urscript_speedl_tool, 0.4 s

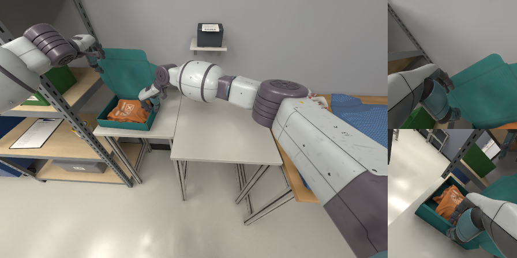R -232 524 619, -1 99 15, -99 -2 11, 9, tips 22 43 154, 30 74 154, 5 71 155. L -421 280 654, -12 87 49, 15 50 -85, 54, tips 21 -21 153, 30 -95 154, 6 -95 155. Base. Head 0 48. Camera 584, 0 74 67, 100 0 0

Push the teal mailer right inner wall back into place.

speedl(in_tool([0.000, -0.001, 0.000, 0.00, 0.00, 0.00]), a=5) # right
rq_move(246) # right
set_thumb([0.000, 0.005, -0.002]) # right
set_index([0.001, -0.004, 0.000]) # right
set_middle([0.000, 0.003, -0.001]) # right
speedl(in_tool([0.000, 0.000, -0.002, 0.06, 0.10, -0.49]), a=5) # left
rq_move(131) # left
set_thumb([0.000, 0.004, 0.000]) # left
set_index([-0.002, -0.003, 0.000]) # left
set_middle([-0.001, -0.005, 0.000]) # left
set_base([0.000, 0.000, 0.000])
set_head([0.00, 0.00])
